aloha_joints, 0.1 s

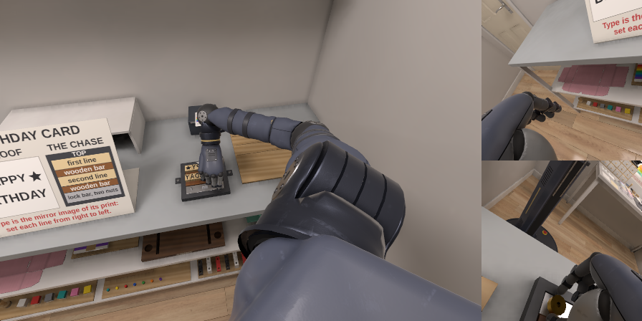R joints 17 58 -21 80 92 -103 -119, 378 -426 37, 0 0 -100, -55 83 0, 16, tips 15 25 124, 15 69 126, 6 44 74, -10 40 66, -22 39 60. L joints 57 46 -70 95 38 -62 54, 610 227 100, 0 0 -100, -100 0 0, 96, tips 15 12 123, 21 -106 124, 4 -106 125, -13 -107 122, -28 -104 102. Torso joints 794. Base. Head -60 48. Camera 88 -69 653, 33 -58 -75, -87 -50 0
[0.997, 0.807, -1.229, 1.660, 0.672, -1.090, 0.936, 1.00, 0.015, 0.012, 0.123, 0.021, -0.106, 0.124, 0.004, -0.106, 0.125, -0.013, -0.107, 0.122, -0.028, -0.104, 0.102, 0.296, 1.012, -0.374, 1.396, 1.606, -1.791, -2.083, 0.17, 0.015, 0.025, 0.124, 0.015, 0.069, 0.126, 0.006, 0.044, 0.074, -0.010, 0.040, 0.066, -0.022, 0.039, 0.060, 0.794, 0.000, 0.000, 0.000, -1.053, 0.842]

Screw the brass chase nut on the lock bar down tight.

[0.997, 0.807, -1.229, 1.661, 0.672, -1.090, 0.936, 1.00, 0.015, 0.012, 0.123, 0.021, -0.106, 0.124, 0.004, -0.106, 0.125, -0.013, -0.107, 0.122, -0.028, -0.104, 0.102, 0.295, 1.012, -0.374, 1.397, 1.606, -1.790, -2.081, 0.10, 0.015, 0.029, 0.124, 0.015, 0.063, 0.126, 0.006, 0.044, 0.074, -0.010, 0.040, 0.066, -0.021, 0.039, 0.060, 0.794, 0.000, 0.000, 0.000, -1.051, 0.842]
